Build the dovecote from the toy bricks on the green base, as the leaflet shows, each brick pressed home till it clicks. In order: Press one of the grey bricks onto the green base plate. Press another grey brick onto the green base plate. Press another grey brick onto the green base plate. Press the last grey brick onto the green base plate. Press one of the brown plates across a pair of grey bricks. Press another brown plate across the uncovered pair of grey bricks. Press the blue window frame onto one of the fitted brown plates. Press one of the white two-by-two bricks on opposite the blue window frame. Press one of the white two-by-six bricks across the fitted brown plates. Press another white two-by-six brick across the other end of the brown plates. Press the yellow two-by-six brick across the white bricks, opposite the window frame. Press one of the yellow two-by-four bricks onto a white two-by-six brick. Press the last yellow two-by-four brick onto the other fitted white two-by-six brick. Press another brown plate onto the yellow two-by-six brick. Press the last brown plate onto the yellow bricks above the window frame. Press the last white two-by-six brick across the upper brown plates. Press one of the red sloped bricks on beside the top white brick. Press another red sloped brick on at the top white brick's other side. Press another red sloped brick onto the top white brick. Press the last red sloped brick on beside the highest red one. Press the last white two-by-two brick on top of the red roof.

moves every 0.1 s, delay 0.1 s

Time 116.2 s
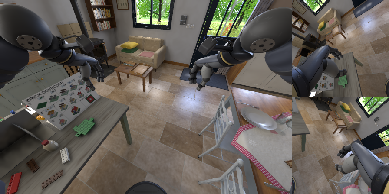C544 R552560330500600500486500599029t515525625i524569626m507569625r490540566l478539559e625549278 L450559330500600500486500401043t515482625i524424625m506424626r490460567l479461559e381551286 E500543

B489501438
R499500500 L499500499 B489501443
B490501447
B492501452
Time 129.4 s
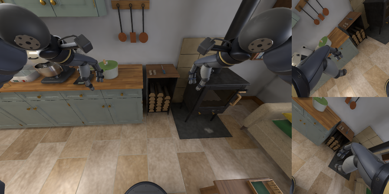C544 R551561330501600500485500599029t515525625i524569626m507569625r490540566l478539559e623549282 L449559330500600500486500401043t515482625i524424625m506424626r490460567l479461559e379551283 E500543

B503500501
B506500506
B512500513
B517500521
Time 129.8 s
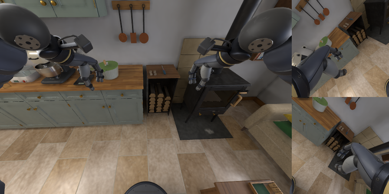C543 R551560331501600500485500599029t515525625i524569626m507569625r490540566l478539559e623549283 L449559330500600500486500401043t515482625i524424625m506424626r490460567l479461559e379551284 E500543

B523500529
B529501537
R498500501 L498500501 B535501544
R498500501 B539502549
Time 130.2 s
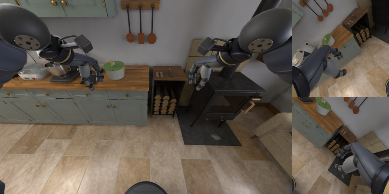C544 R551560331500600500485500599029t515525625i524569626m507569625r490540566l478539559e622549282 L449559330500600500486500401043t515482625i524424625m506424626r490460567l479461559e379551283 E500543

B544502555
L499501501 B549503560
B553503564
R498500502 B556504569
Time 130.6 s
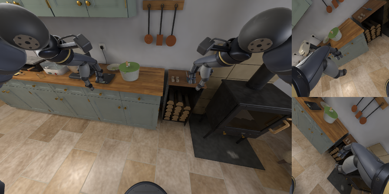C543 R551560331500600500485500599029t515525625i524569626m507569625r490540566l478539559e621549289 L449559330500600500486500401043t515482625i524424625m506424626r490460567l479461559e377551283 E500543

B560504573
B563505576
B566505578
L498500500 B568505581
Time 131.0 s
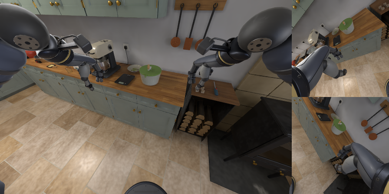C544 R551560331500600500485500599029t515525625i524569626m507569625r490540566l478539559e620549290 L449559330500600500486500401043t515482625i524424625m506424626r490460567l479461559e377551283 E500543

B569506582
L498500500 B570506585
B571506584
B571506584
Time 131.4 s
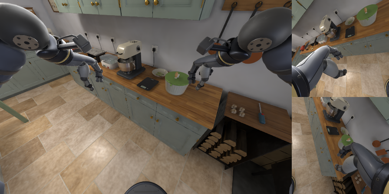C544 R551560331500600500485500599029t515525625i524569626m507569625r490540566l478539559e620549290 L449559330500600500486500401043t515482625i524424625m506424626r490460567l479461559e376551282 E500543

B571506584
B570506583
B569506581
B567506579
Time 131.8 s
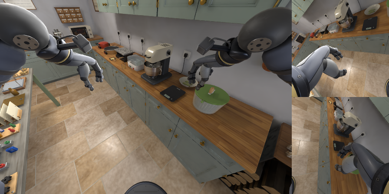C544 R551561331500600500485500599029t515525625i524569626m507569625r490540566l478539559e622549282 L449559330500600500486500401043t515482625i524424625m506424626r490460567l479461559e378551282 E500543

B565505576
B563505573
B560505570
B556504567
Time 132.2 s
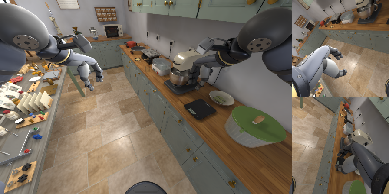C544 R551560331501600500485500599029t515525625i524569626m507569625r490540566l478539559e622549282 L449559330500600500486500401043t515482625i524424625m506424626r490460567l479461559e379551282 E500543

B552504561
B548504556
L500499498 B543503551
B538503543
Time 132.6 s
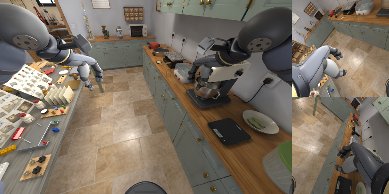C544 R551561331501600500485500599029t515525625i524569626m507569625r490540566l478539559e621549286 L449559329500600500486500401043t515482625i524424625m506424626r490460567l479461559e378551282 E500543

B534502537
L501499498 B529502530
R501500498 B523501523
B517501517
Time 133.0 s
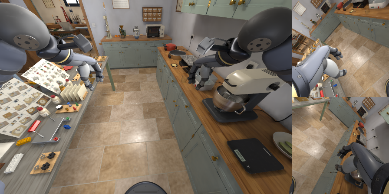C544 R551561331501600500485500599029t515525625i524569626m507569625r490540566l478539559e622549284 L449559330500600500486500401043t515482625i524424625m506424626r490460567l479461559e379551282 E500543

R502499497 L502499498 B511501511
B505501506
hold
hold
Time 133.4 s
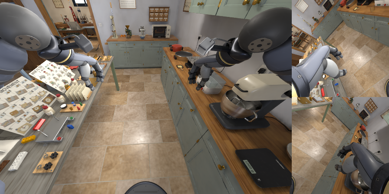C544 R551561330501600500485500599029t515525625i524569626m507569625r490540566l478539559e623549282 L450559330501600500486500401043t515482625i524424625m506424626r490460567l479461559e380551282 E500543

hold
L499500500
hold
hold
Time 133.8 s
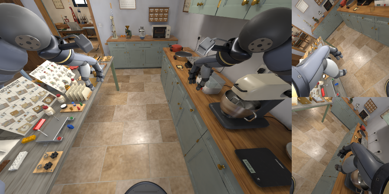C544 R551560331501600500485500599029t515525625i524569626m507569625r490540566l478539559e623549282 L449559330500600500486500401043t515482625i524424625m506424626r490460567l479461559e379551283 E500543

hold
hold
hold
B500500500
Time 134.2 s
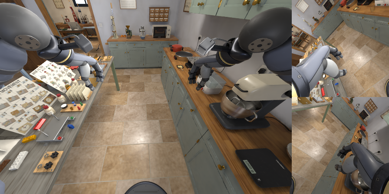C544 R551560331501600500485500599029t515525625i524569626m507569625r490540566l478539559e623549282 L449559330500600500486500401043t515482625i524424625m506424626r490460567l479461559e379551283 E500543

B500500495
B500500482
B500500464
R503500499 L503499500 B500500448
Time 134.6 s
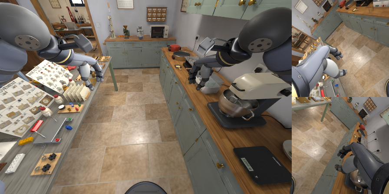C544 R552560331501600500485500599029t515525625i524569626m507569625r490540566l478539559e623549284 L449559330501600500486500401043t515482625i524424625m506424626r490460567l479461559e379551281 E500543

B500500438
B500500433
R501500499 L501500500 B500500434
B501500440
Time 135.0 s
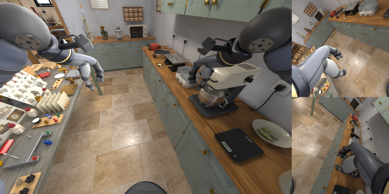C544 R552561330500600500485500599029t515525625i524569626m507569625r490540566l478539559e623549282 L450559330500600500486500401043t515482625i524424625m506424626r490460567l479461559e379551283 E500543

L499500499 B501500452
B501500466
R498500501 B501500484
L497500499 B503500499
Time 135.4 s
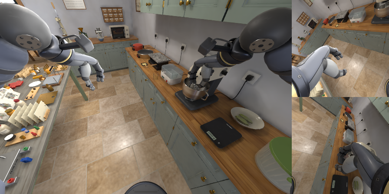C544 R552561330500600500485500599029t515525625i524569626m507569625r490540566l478539559e622549282 L450559330500600500486500401043t515482625i524424625m506424626r490460567l479461559e379551283 E500543

B508500510
B514500516
B521501521
R499501504 B527501527
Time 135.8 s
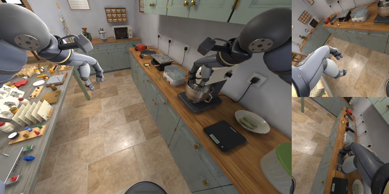C543 R552560331501600500485500599029t515525625i524569626m507569625r490540566l478539559e623549283 L449559330500600500486500401043t515482625i524424625m506424626r490460567l479461559e379551284 E500543

B533501531
B539501537
B544501545
L498501501 B549502552
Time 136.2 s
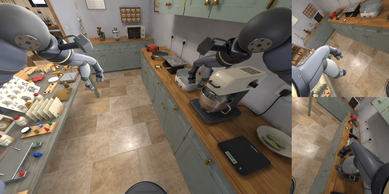C543 R551560331500600500485500599029t515525625i524569626m507569625r490540566l478539559e623549278 L449559330500600500486500401043t515482625i524424625m506424626r490460567l479461559e380551283 E500543

B554502559
B558503564
R498501502 L498500501 B562503569
B565504574
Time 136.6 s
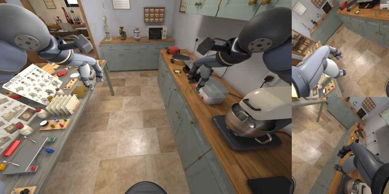C544 R551561331500600500485500599029t515525625i524569626m507569625r490540566l478539559e622549282 L449559330500600500486500401043t515482625i524424625m506424626r490460567l479461559e379551283 E500543

L498500500 B568504577
B570505580
B572505582
B573506584
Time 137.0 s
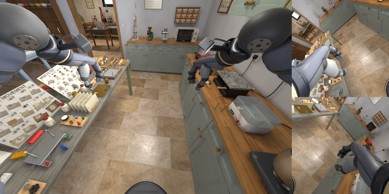C544 R551561331500600500485500599029t515525625i524569626m507569625r490540566l478539559e622549282 L449559330500600500486500401043t515482625i524424625m506424626r490460567l479461559e378551283 E500543

R498499500 B573506584
B573506583
B572506581
B571506581
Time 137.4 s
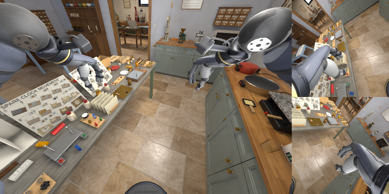C544 R551561331500600500485500599029t515525625i524569626m507569625r490540566l478539559e622549282 L449559329500600500486500401043t515482625i524424625m506424626r490460567l479461559e379551282 E500543

B570506578
B568505575
B565505571
B561505568
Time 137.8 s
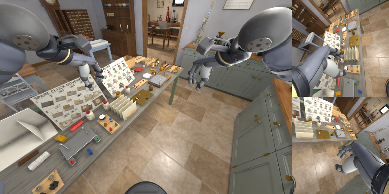C544 R551561331500600500485500599029t515525625i524569626m507569625r490540566l478539559e624549275 L449559329500600500486500401043t515482625i524424625m506424626r490460567l479461559e381551282 E500543

B557504563
B552503556
B548503551
B543503546
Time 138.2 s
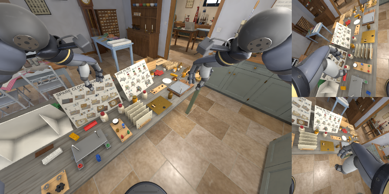C544 R551561331501600500485500599029t515525625i524569626m507569625r490540566l478539559e624549277 L449559329500600500486500401043t515482625i524424625m506424626r490460567l479461559e380551282 E500543

B538502539
L500500499 B531501531
R501499497 L501499498 B525501524
B519501518
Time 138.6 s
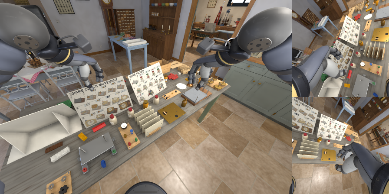C544 R551561331501600500485501599029t515525625i524569626m507569625r490540566l478539559e623549279 L449560330501600500486500401043t515482625i524424625m506424626r490460567l479461559e380551282 E500543

B513501512
L502499498 B507501505
R501500498
hold
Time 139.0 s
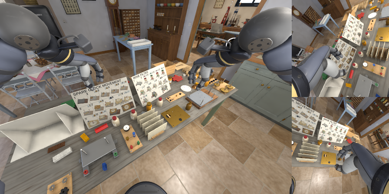C544 R551561330501600500485500599029t515525625i524569626m507569625r490540566l478539559e623549282 L450559330500600500486500401043t515482625i524424625m506424626r490460567l479461559e379551283 E500543

hold
hold
hold
hold
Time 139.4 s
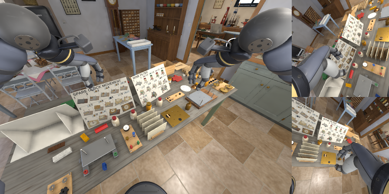C544 R551561331501600500485500599029t515525625i524569626m507569625r490540566l478539559e623549282 L450559330500600500486500401043t515482625i524424625m506424626r490460567l479461559e379551283 E500543

hold
hold
B500500500
B495500500
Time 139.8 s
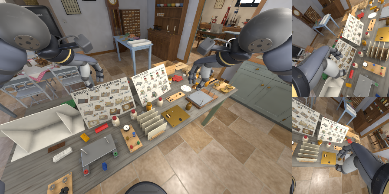C544 R551561331501600500485500599029t515525625i524569626m507569625r490540566l478539559e623549282 L450559330500600500486500401043t515482625i524424625m506424626r490460567l479461559e379551283 E500543

B482500500
B466500502
B454499508
B449499509
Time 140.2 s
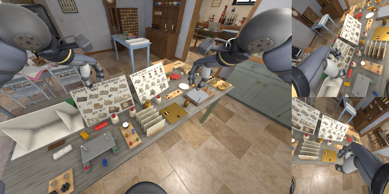C544 R551561330500600499485501599029t515525625i524569626m507569625r490540566l478539559e622549280 L449560329500600499486499401043t515482625i524424625m506424626r490460567l479461559e379551281 E500543

B451499508
B460499506
B475499506
B490499503
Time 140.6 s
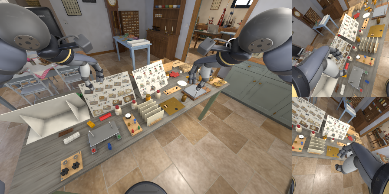C543 R551560331501600501485499599029t515525625i524569626m507569625r490540566l478539559e623549284 L450559330500600501486501401043t515482625i524424625m506424626r490460567l479461559e379551285 E500543

B495499492
B491499475
L501499498 B485499459
R504497492 L504496493 B479500448
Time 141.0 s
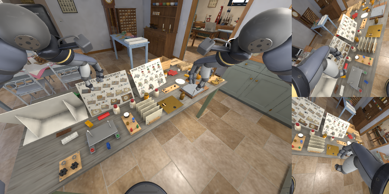C544 R552561330501600499485501599029t515525625i524569626m507569625r490540566l478539559e623549283 L450560329501600499486500401043t515482625i524424625m506424626r490460567l479461559e379551280 E500543

B474500439
B471500432
R499500500 L499501501 B469501427
B469501423
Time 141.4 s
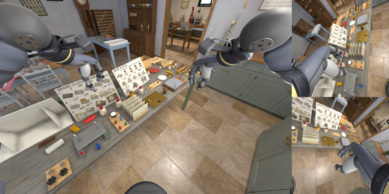C544 R552561330501600500485500599029t515525625i524569626m507569625r490540566l478539559e623549282 L450559330500600500486500401043t515482625i524424625m506424626r490460567l479461559e379551283 E500543

R500500499 L500500499 B469501425
B470501429
B472501434
B477500443
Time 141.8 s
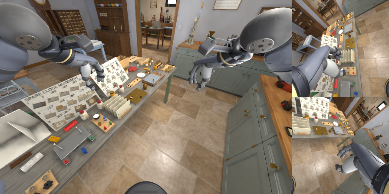C543 R552561330500600500485500599029t515525625i524569626m507569625r490540566l478539559e623549282 L450559330500600500486500401043t515482625i524424625m506424626r490460567l479461559e379551284 E500543

B482500455
R497500503 L497501502 B487500468
R497501503 B493499483
L498501501 B499499496
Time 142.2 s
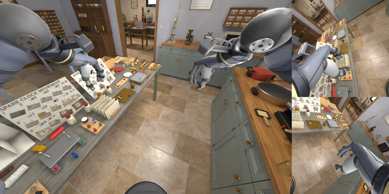C543 R552560331500600500485500599029t515525625i524569626m507569625r490540566l478539559e623549282 L450559330500600500486500401043t515482625i524424625m506424626r490460567l479461559e379551284 E500543

R498500502 B507499501
R498500502 B515499502
B523500504
B531500505
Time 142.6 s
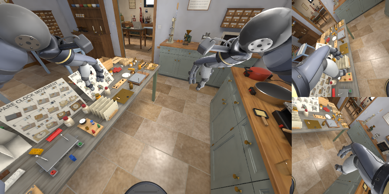C543 R551560331501600500485500599029t515525625i524569626m507569625r490540566l478539559e623549283 L450559330500600500486500401043t515482625i524424625m506424626r490460567l479461559e379551284 E500543

B538500505
B545500504
B551500504
B557500503
